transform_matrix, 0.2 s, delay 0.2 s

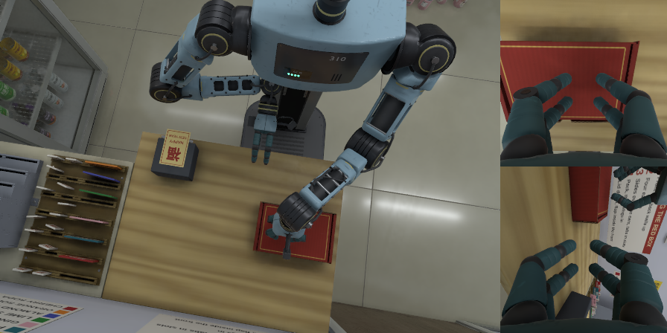R 287 -108 936, 92 -3 -38, 38 -2 93, 16, tips 19 -17 130, 19 16 130, -19 15 130, -19 -16 130. L 497 -15 955, 17 0 -98, -4 -100 0, 30, tips 19 23 131, 19 -23 131, -19 -24 131, -19 22 131. Base. Camera 531 -107 1919, -21 -3 -98, -12 99 0
right matrix: 0.040 0.379 0.925 0.287 0.999 -0.021 -0.034 -0.108 0.007 0.925 -0.379 0.936; gripper: 0.016; thumb: 0.019 -0.017 0.130; index: 0.019 0.016 0.130; middle: -0.019 0.015 0.130; ring: -0.019 -0.016 0.130
left matrix: 0.984 -0.041 0.174 0.497 -0.041 -0.999 -0.004 -0.015 0.174 -0.004 -0.985 0.955; gripper: 0.030; thumb: 0.019 0.023 0.131; index: 0.019 -0.023 0.131; middle: -0.019 -0.024 0.131; ring: -0.019 0.022 0.131
base: 0.000 0.000 0.000

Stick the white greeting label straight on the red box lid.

right matrix: 0.050 0.253 0.966 0.221 0.999 -0.017 -0.047 -0.193 0.004 0.967 -0.254 0.946; gripper: 0.012; thumb: 0.019 -0.016 0.131; index: 0.019 0.016 0.131; middle: -0.019 0.016 0.131; ring: -0.019 -0.016 0.131
left matrix: 0.984 -0.041 0.175 0.498 -0.040 -0.999 -0.004 -0.015 0.175 -0.003 -0.985 0.959; gripper: 0.029; thumb: 0.018 0.023 0.131; ring: -0.019 0.023 0.131
